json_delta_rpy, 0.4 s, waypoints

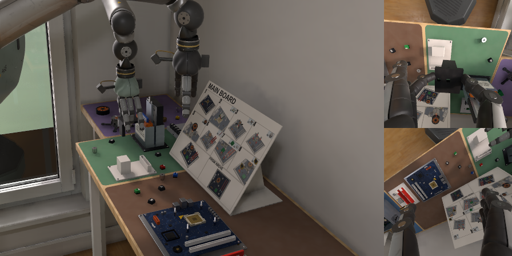R 605 -15 334, 0 1 -100, 0 100 1, 126, tips 0 -75 145, 23 74 147, 0 74 147, -23 74 147. L 417 213 178, 1 -1 -100, -42 91 -1, 47, tips 0 34 145, 23 -85 143, 0 -31 146, -23 -83 143. Base. Camera 577 -1246 818, 4 91 -42, 100 -2 4

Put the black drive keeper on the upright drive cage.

{"right": {"position": {"x": -0.3, "y": 0.8, "z": 0.0}, "rotation": {"roll": -0.1, "pitch": 0.0, "yaw": 0.0}, "index": {"index_x": 0.0, "index_y": -0.1, "index_z": 0.0}, "middle": {"middle_x": 0.0, "middle_y": -0.1, "middle_z": 0.0}, "ring": {"ring_x": 0.0, "ring_y": -0.1, "ring_z": 0.0}}, "left": {"position": {"x": 34.3, "y": 109.7, "z": 34.7}, "rotation": {"roll": 0.1, "pitch": 0.2, "yaw": 0.0}, "grip": 0.26, "thumb": {"thumb_x": 0.0, "thumb_y": -24.4, "thumb_z": -6.8}, "index": {"index_x": 0.0, "index_y": -0.4, "index_z": -0.2}, "middle": {"middle_x": 0.0, "middle_y": 36.8, "middle_z": -13.9}, "ring": {"ring_x": 0.0, "ring_y": 4.0, "ring_z": 2.0}}, "base": {"forward": 0.1, "left": -0.1, "turn_left": 0.0}}
